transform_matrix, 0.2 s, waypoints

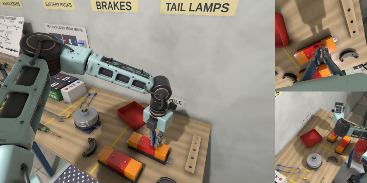R 483 30 76, 1 1 -100, 8 -100 -1, 8. Camera 135 -193 608, 61 57 -55, 68 -73 -1
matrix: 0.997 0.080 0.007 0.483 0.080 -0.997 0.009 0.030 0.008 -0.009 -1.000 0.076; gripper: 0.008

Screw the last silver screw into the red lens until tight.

matrix: 0.967 0.256 0.001 0.482 0.256 -0.967 0.011 0.028 0.004 -0.011 -1.000 0.076; gripper: 0.018
